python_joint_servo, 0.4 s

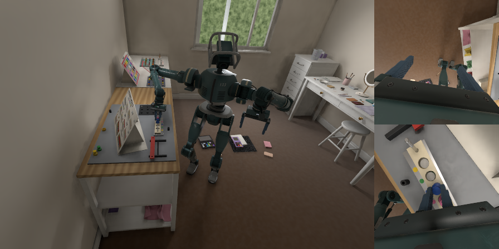R joints 62 93 -75 134 -106 66 29, 343 -349 73, 27 6 -96, 26 -97 1, 20. L joints 109 52 -81 83 100 -115 34, 478 327 318, 0 0 -100, 0 -100 0, 110. Torso joints 331. Base. Camera 1379 285 906, -76 -28 -59, -40 92 7
right.servo_j([1.077, 1.632, -1.305, 2.335, -1.855, 1.149, 0.503])
right.gripper.move(0.020)
left.servo_j([1.903, 0.912, -1.414, 1.451, 1.738, -2.008, 0.593])
left.gripper.move(0.110)
torso.move(0.331)
base.move(0.000, 0.000, 0.000)

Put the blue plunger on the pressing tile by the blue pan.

right.servo_j([1.065, 1.626, -1.315, 2.327, -1.870, 1.133, 0.506])
right.gripper.move(0.014)
left.servo_j([1.903, 0.910, -1.415, 1.449, 1.737, -2.008, 0.592])
